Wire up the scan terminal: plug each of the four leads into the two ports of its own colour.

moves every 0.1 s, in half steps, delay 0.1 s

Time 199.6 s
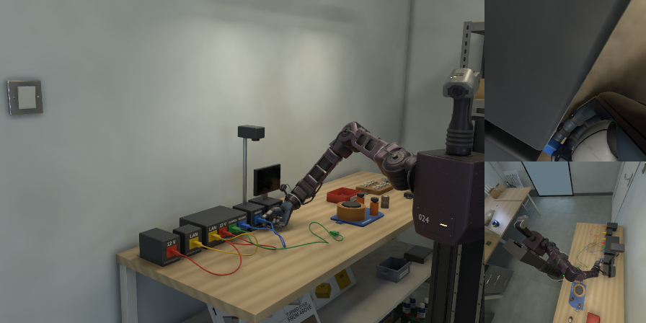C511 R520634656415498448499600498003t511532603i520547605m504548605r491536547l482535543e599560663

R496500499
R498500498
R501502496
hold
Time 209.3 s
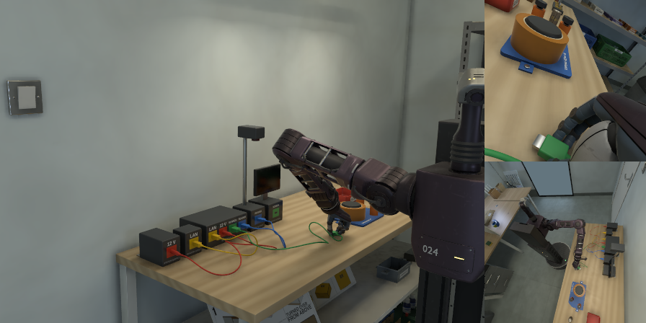C511 R582641644491598519591500542016t512523605i520551606m505552605r491534554l482533549e536556581

R500478498r500500498l501500498
R498454500500498500500t502517495r500500498
R485428506500488500500t502515496i499492497r500500498l500500498e503448480
R465420517500476502500t502513496i499493497m500495498r500500498l500500498e509436479
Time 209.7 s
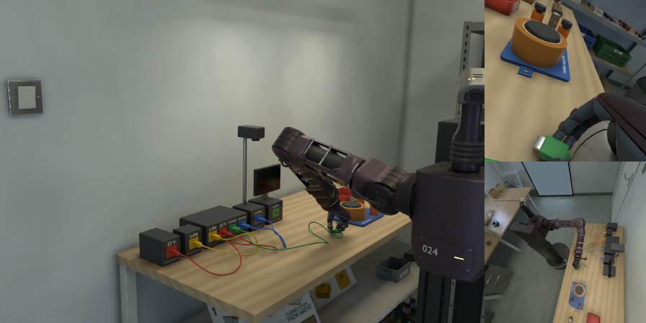C511 R582635644491598519590500543016t512523605i519551606m505552605r491534552l483533547e535551579

R441440534500466502500r500500498e506458485
R418470549500462502500i499493498r500501498l500500498
R403494555502460500500t502513497r500501498
R404506553502462498500i499492498r500501498l500501499
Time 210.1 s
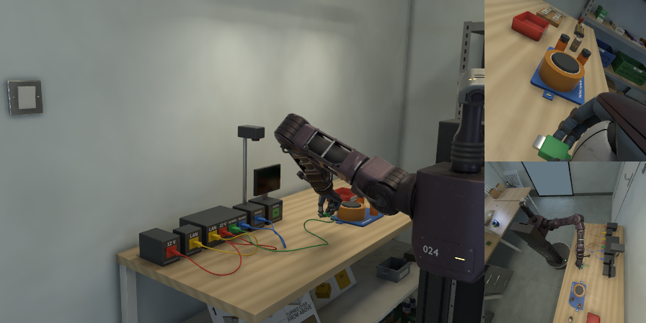C511 R569625652486598515578502562016t512522604i520551605m505552605r492535549l482533544e536546577

R421510542502472498500t502515496i499491497m500494498
R443512530500482498500t502517495i499490496m500493497r500501499
R469508516t502518494l500501499
Rt502518495
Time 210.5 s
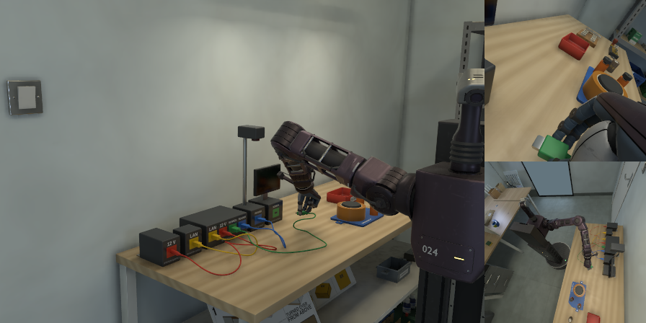C511 R554627660485598513566500575016t512522605i520550605m505551605r492536547l482534543e534552578

Rt502513497i498493498m500496499
hold
hold
R477502521507502507500m499495498
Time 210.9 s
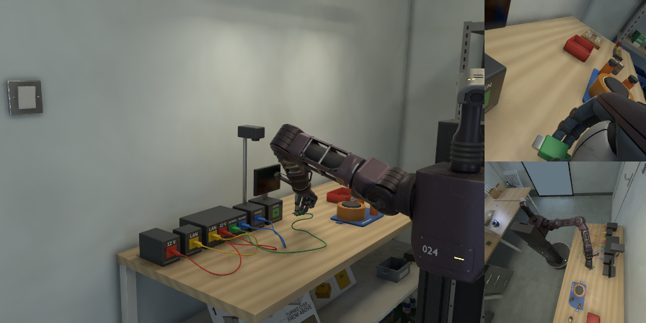C511 R554627660485598513566500575016t512522605i520551606m506552605r492536547l482535543e534552578

R454506542512504516500
R444512553512504518500
R449516547510504516500t502514496i499491497m500494498
R463518533507502509500t503516495i499490496m500494497
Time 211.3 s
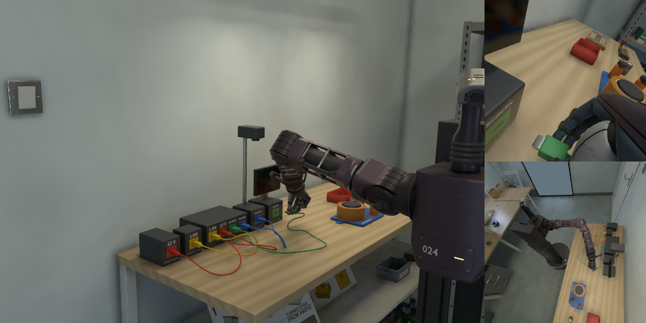C511 R545629668477595519568502574016t512522605i520551606m505552605r492536547l482535543e534560581

R475520521t503518495i498489496m500493497
R489512509504500503500
R496506501t502513497i499492498m500496499
hold
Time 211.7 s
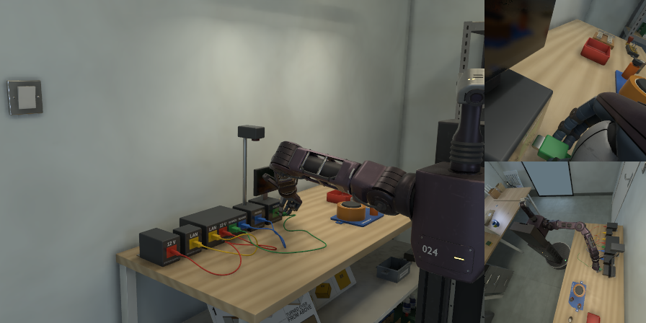C511 R540633673474594522568502573016t513522605i519551605m505551605r492536547l482535543e535565583

R501498496500500500500i499492497
hold
hold
hold
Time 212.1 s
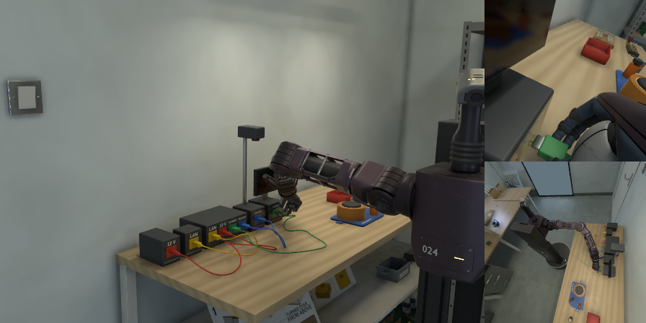C511 R540633673473594522568502573016t513522605i520551605m506552605r492536547l482535543e535565583

R500496498
R500496500
R496498501
R494498503
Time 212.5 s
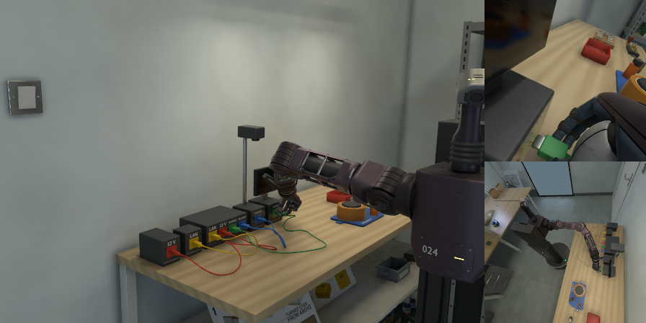C511 R540633673473594522568502573016t513522605i520551605m506552605r492536547l482535543e535565583

R494498503
R494498503
R494500501t502514496i498491497
Rt503516496m499494498
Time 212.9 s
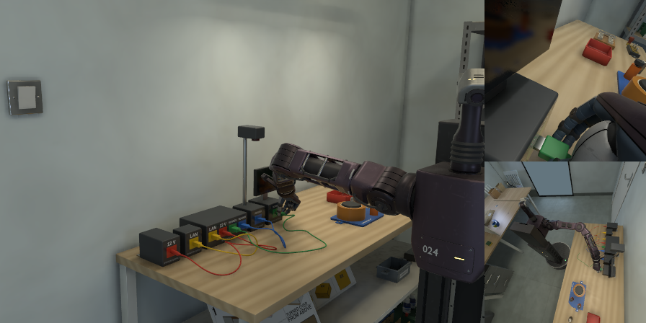C511 R539633674474594522568502573016t512522605i520551605m506552605r492536547l482535543e535566583

Rt504517495i498490497m499493497
Rt504518495
hold
R496498499t506531487i498483493m500487494l500500501
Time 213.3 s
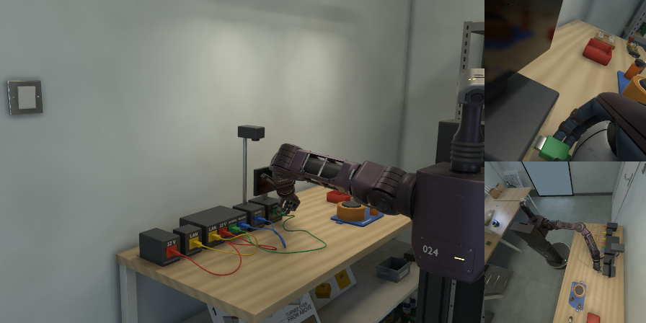C511 R539633674474594522568502573016t511523605i519551606m505552605r492536547l482535543e535566583

R494498499t509545472i496474486m499479487r500500501
R490498501t510549464i496471483m499475484
R488498500t511550463i495469482m498474484r499500500
R488498500r500500499
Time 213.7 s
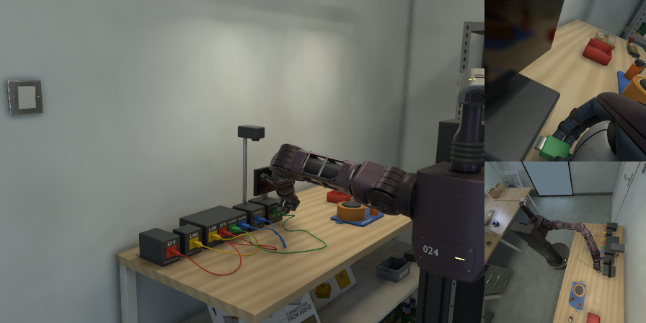C511 R538633674474594522568502573014t511525604i519551606m505552605r492536548l481535543e535567583

R488500500m498473483l500500499
Ri495469481
hold
R490498501
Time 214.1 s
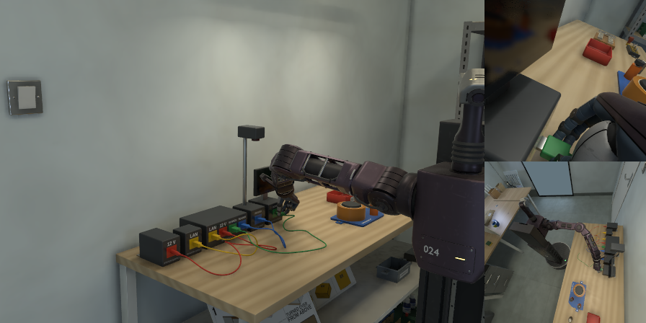C511 R538633674474594522569502573014t511525604i520551606m506552605r492536547l481535543e535567583

hold
R488498500
R486500502
R482500501
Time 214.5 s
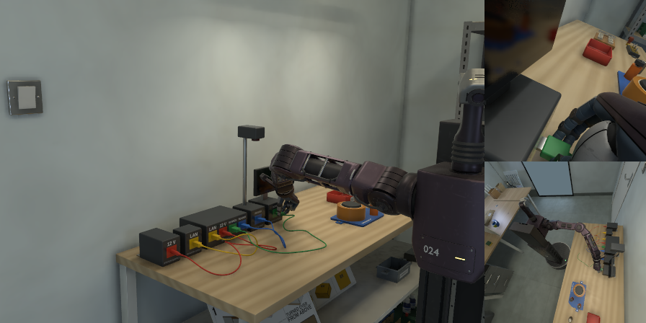C511 R538633674474594522569502573014t511525604i520551606m506552605r492536547l481535543e535567584

R479498503
R479498503
R480500501t511549463i495471483
hold
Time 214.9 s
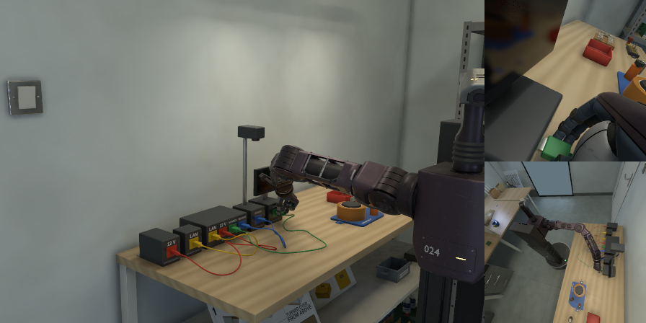C511 R538633674475594522569502572014t509525604i520551606m506552605r492536547l481535543e536568584

hold
hold
hold
R478498499
R476498501
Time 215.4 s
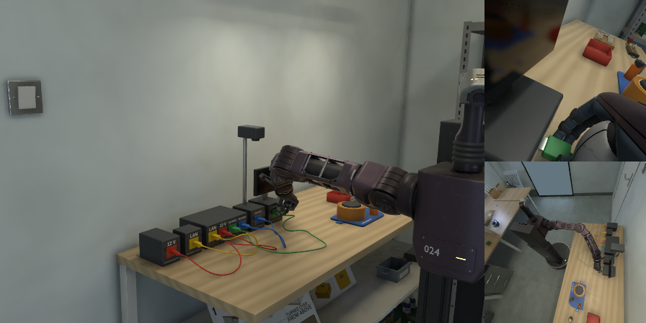C511 R537633674475594522569501572013t509526604i520551606m506553606r492536547l481535543e536568584

R472498500
R469500502
hold
R472500500
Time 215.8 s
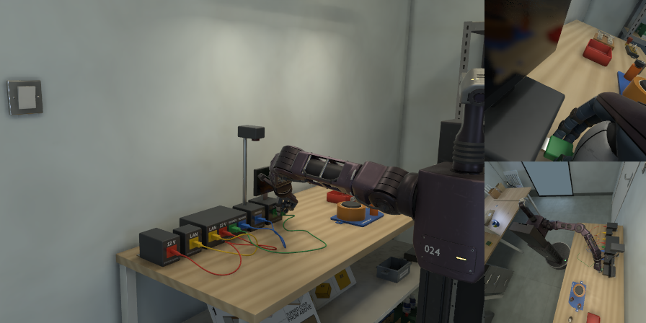C511 R537633675475594522569501572013t506527603i520552606m506554606r492536547l481535543e536569584

hold
hold
R470498496
R468498496
R466498495t515545466m498470481
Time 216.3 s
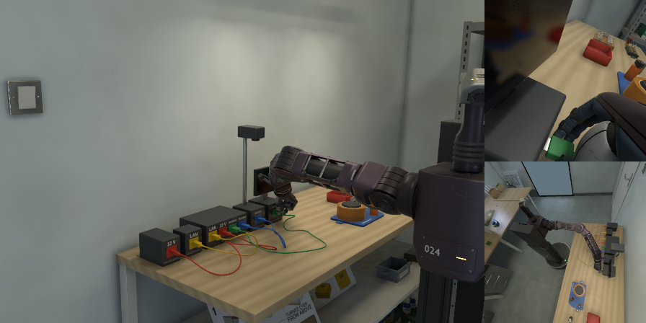C511 R536633675475594522570501572013t506529602i520553606m506555606r492536547l481535543e535568584

R466500497
R466500497
hold
hold
